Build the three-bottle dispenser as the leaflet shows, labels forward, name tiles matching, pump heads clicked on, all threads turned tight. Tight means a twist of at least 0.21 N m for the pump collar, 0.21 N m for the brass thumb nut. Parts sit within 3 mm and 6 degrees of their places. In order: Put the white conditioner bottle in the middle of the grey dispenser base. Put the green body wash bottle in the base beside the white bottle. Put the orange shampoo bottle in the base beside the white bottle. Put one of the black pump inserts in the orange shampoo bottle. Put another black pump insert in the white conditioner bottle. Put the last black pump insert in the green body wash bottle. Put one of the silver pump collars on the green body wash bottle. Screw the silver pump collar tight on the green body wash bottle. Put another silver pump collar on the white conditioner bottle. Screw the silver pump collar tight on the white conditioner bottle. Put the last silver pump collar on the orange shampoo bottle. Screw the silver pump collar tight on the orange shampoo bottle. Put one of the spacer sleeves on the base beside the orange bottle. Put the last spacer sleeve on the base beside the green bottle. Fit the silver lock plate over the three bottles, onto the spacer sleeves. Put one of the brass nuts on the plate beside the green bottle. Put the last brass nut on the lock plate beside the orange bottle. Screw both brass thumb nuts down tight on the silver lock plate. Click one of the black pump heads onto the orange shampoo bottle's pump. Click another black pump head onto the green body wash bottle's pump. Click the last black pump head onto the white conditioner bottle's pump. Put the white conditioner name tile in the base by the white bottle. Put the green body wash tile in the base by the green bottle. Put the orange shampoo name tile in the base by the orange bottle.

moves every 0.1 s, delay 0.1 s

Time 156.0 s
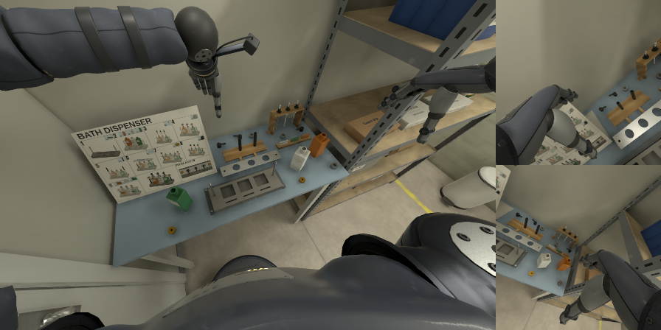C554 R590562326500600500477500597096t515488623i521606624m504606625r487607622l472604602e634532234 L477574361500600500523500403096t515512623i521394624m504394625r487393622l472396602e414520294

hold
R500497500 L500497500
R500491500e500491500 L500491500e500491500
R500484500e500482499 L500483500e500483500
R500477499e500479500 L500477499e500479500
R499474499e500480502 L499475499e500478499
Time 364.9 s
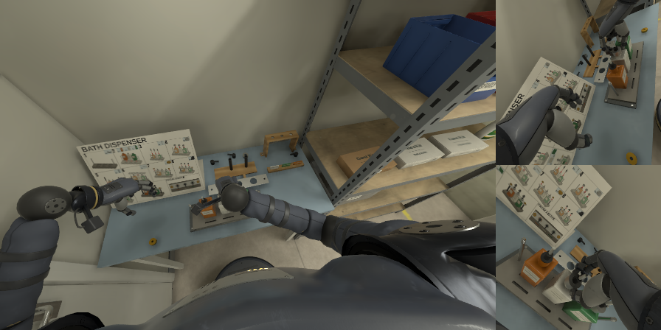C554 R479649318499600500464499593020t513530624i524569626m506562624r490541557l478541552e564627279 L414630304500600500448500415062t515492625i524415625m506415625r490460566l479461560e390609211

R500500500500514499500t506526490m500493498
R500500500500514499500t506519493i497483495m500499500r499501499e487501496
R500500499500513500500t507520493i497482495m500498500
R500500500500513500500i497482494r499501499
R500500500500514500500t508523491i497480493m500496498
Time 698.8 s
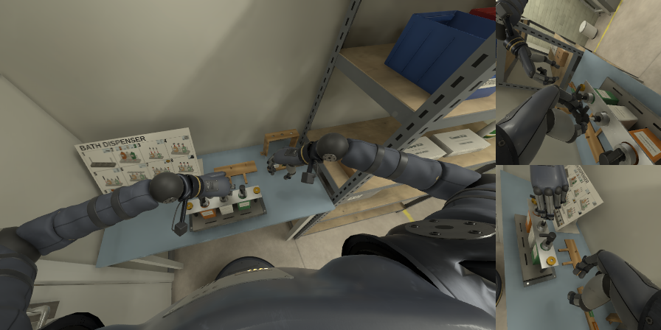C554 R530628330500600500415500552034t515522624i524571626m507571625r490540566l478539560e624578285 L479632315497591542401501489014t515469624i524440625m506440625r489457556l478458551e384590261

L500502501t502482494m500508497
L500503500
L500503500
L500503500
Lt503480493i498511496m499510496
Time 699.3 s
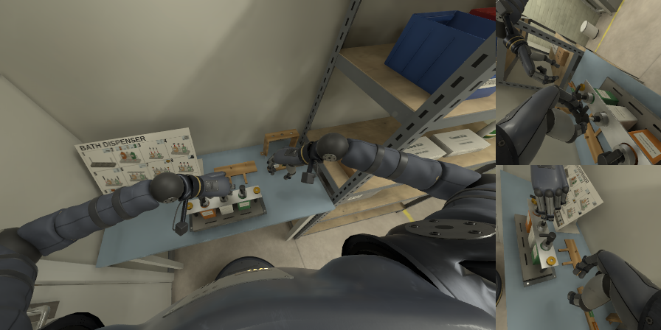C554 R530628330500600500415500552034t515522624i524571626m507571625r490540566l478539560e624578285 L479633316497591542401502488014t514469624i524440625m507440625r489457556l478458551e384590261

L500503500t504477492i498512496m499511495
Lt504475490i497513495m499513494
Lt505475490
hold
L499499500
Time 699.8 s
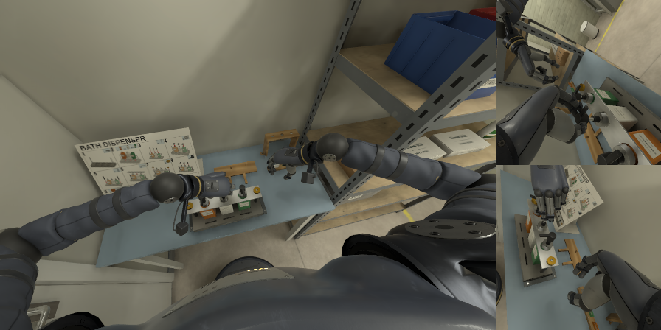C554 R530628330500600500415500552034t515522624i524571626m507571625r490540566l478539560e624578285 L479633316497591542401502488014t514469624i523440625m506440625r489457556l478458551e384590261

L499496500
L500496500t504478492i498512495m499510495
Lt502483494i499510496m500508496
Lm500508497
Lm500507497
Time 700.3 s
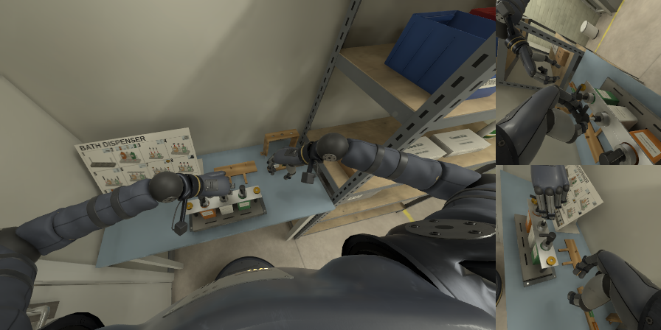C554 R530628330500600500415500552034t515522624i524571626m507571625r490540566l478539560e624578285 L479632315497591541401502488014t516469624i524440625m506441625r489457556l478458551e384590261

Lt502482494i498509497
L500501501
hold
L499502500
L499504500501500500500
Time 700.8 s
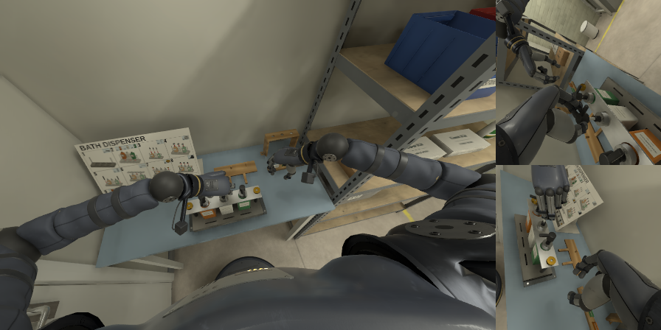C554 R530628330500600500415500552034t515522624i524571626m507571625r490540566l478539560e624578285 L479632316497591541401502488014t516469624i524440625m506441625r489457556l478458551e384590261

L500505500
L500504500
Lt501482495
Lt501480493i498511496m500509496
Lt502477492i498512496m500510496
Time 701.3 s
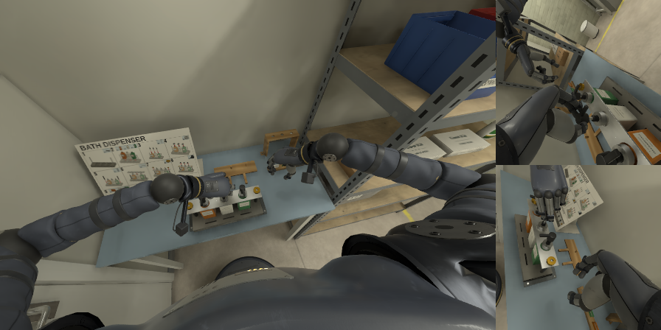C554 R530628330500600500415500552034t515522624i524571626m507571625r490540566l478539560e624578285 L479633316497591542401502488014t515469624i523440625m506441625r489457556l478458551e384591261

Lt503474490i498513495m499512494
L500502500
L500503500
L500505500m500511495
L499506500
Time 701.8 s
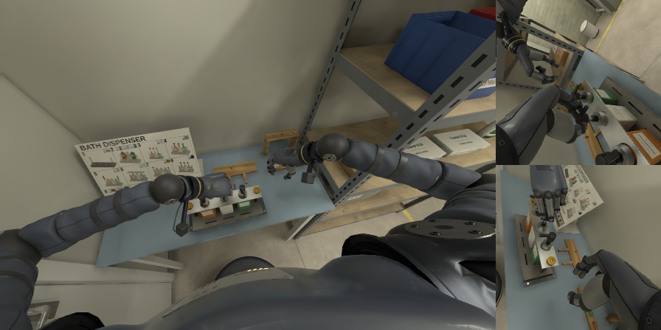C554 R530628330500600500415500552034t515522624i524571626m507571625r490540566l478539560e624578285 L479634316497591542401503488013t515469624i524440625m505441625r489457556l478458551e384591261

L499507501
L499508501
L500509500499500500500
L499509500
L499510501
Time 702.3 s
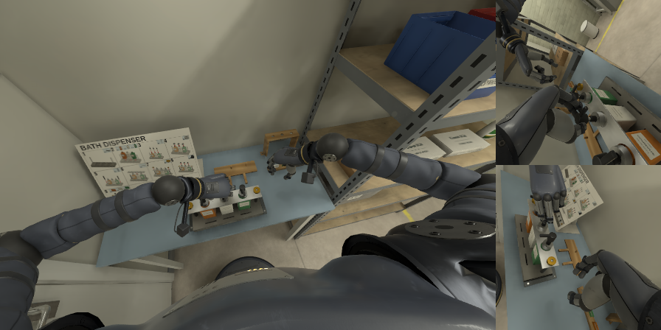C554 R530627330500600500415500552034t515522624i524571626m507571625r490540566l478539560e624578286 L479635316498590543401503488013t513469624i524441625m506440625r489457556l478458551e384592261

L499512501
L500510501
L499509500
Lt507474490
L499509501
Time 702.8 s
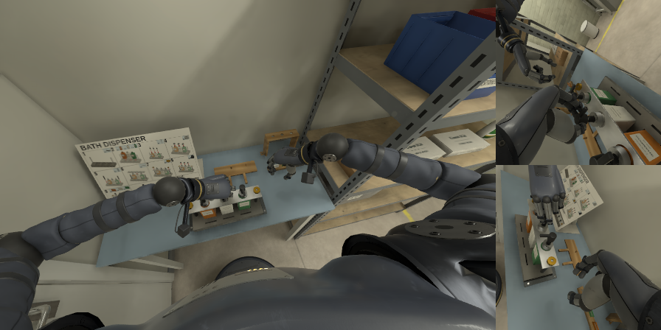C554 R530627330500600500415500552034t515522624i524571626m507571625r490540566l478539560e624578286 L479637316498590543401503488013t512469624i524441624m506441625r489457556l478458551e384592260

hold
L499508500
L499504500
L499501501t506480493i498508497m500508496
L499501501t502493498i499503499m500503499
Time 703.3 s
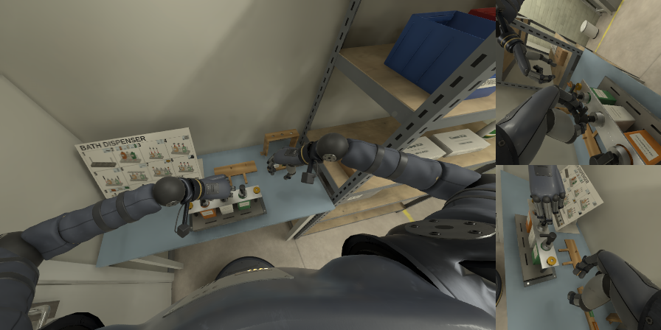C554 R530628330500600500415500552034t515522624i524571626m507571625r490540566l478539560e624578285 L479636316498591542401503488013t513469624i524441624m506441625r489457556l478458551e384592260

Lt499501500i500499500m500499500
Lt499502500i500498500m500498500
Lt499503500i500497500m500497500
L500501500t500504500i500496500m500496500
Lt501507500i500492500m500491500r500502503l500502504
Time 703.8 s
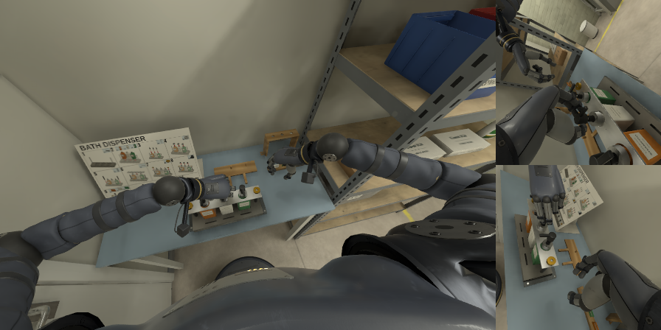C554 R530627330500600500415500552034t515522624i524571626m507571625r490540566l478539560e624578285 L478637316497591542401503488020t513472624i523438625m506438625r489457556l478458551e384592260

Lt502505500r501503504l500501503
Lt502502500i500494500r500501505l501502506
Li500497501r500500503l501501504
Lr500500502l500500503
Lr500500502l500500502
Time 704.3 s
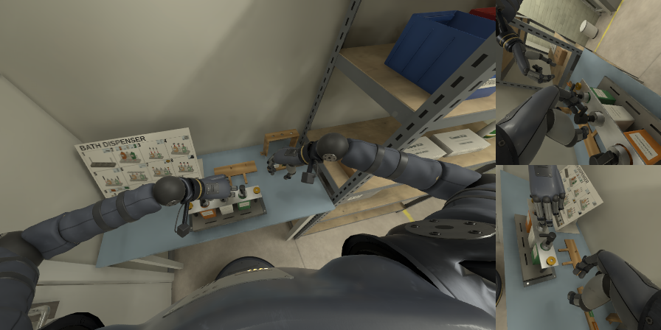C554 R530627330500600500415500552034t515522624i524571626m507571625r490540566l478539560e624578285 L478637316497591542401503488033t515477624i523429626m506429625r490459562l478460557e384592260

Lr500500502
Lr500500502
Lr500500502l501500501
Lr500500502l501500501
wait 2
L499499501r500501501
hold
L500500500
hold
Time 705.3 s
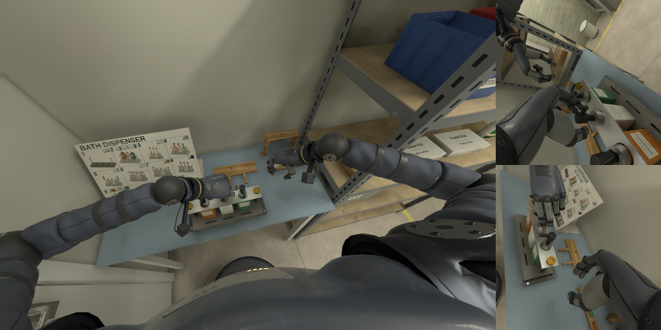C554 R530628330500600500415500552034t515522624i524571626m507571625r490540566l478539560e624578285 L478636316497591542401503488033t515477624i523429626m506429625r490460566l479461559e384592260

hold
L500499502488499499500
L499497504476497498500
L498496506472496498500
L499497506474497497500t500497501i500505500m500503501
L500498503484498498500t500489501i500513500m500511501
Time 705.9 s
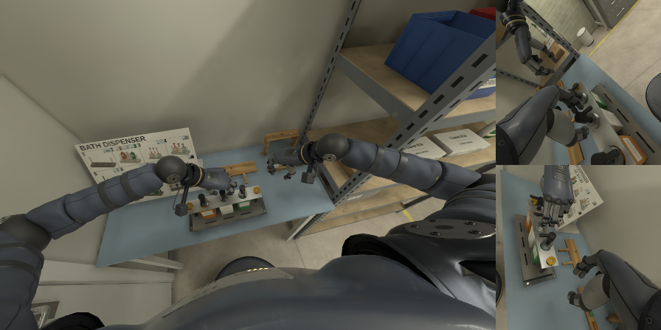C554 R530628330500600500415500552034t515522624i524571626m507571625r490540566l478539560e624578285 L478636316499600510401500483033t515477624i523429626m506429625r490460566l479461559e386588267

Li500513500m500512500
L500499498499500500500i500507500m500506500
Lt501497499i500503499m500501499
Lt502491497i499505498m500502499r500499499l500500499
Lt502485495i498509497m500506497r500500497l500500497
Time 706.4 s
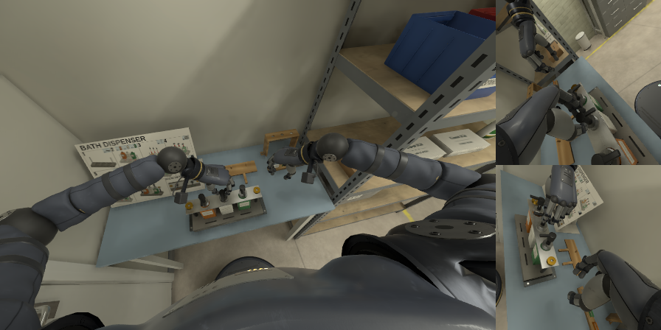C554 R530627330500600500415500552034t515522624i524571626m507571625r490540566l478539560e624578285 L478635316500600500402500482017t514470625i524438626m506439625r490460566l479461559e388587271

L500500501t502481493i498511496m500508496
L500500500500499500500t502483494m500507497r500500497
L500500499500492500500t502485496m500506498r500500497l501499498
L500500499500486500500t501491498i499507498m500503499r500500498
L499499500500490500500t501497499i499502499m500501499r500500501l501500500
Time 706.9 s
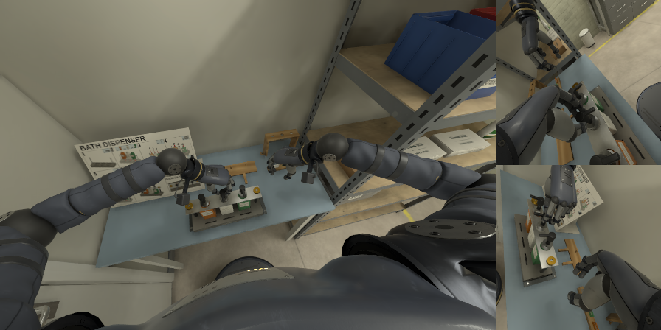C554 R530628330500600500415500552034t515522624i524571626m507571625r490540566l478539560e624578285 L478636316500600500403500474014t514469624i524439626m506441625r490460562l479460556e388587270

Lt501500500i500499500m500499500l500501501
Lt501501500i500497500m500498500
Lt501502500i500496500m500497500
Lt501504500i500496500m500496500
Lt501508500i499492500m500492500r500500502l500500502
